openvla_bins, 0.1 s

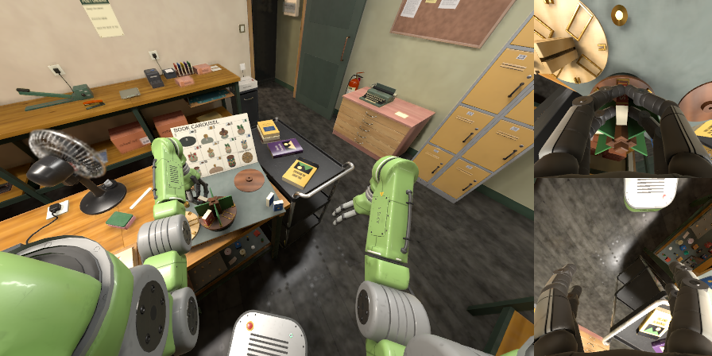R 319 156 635, 0 67 74, -98 -13 12, 126, tips 18 -74 147, 18 74 147, -18 74 147, -18 -74 147. L -291 85 769, 17 72 67, 39 -68 62, 0, tips 19 9 146, 18 -4 146, -18 -16 146, -18 14 146. Base. Head 10 48. Camera 787, 0 -67 -75

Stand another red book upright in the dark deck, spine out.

128 128 128 128 128 128 255 128 128 128 128 128 128 128 128 128 128 128 128 128 129 129 128 128 128 0 128 128 128 128 128 128 128 128 128 128 128 128 128 128 128 128 128
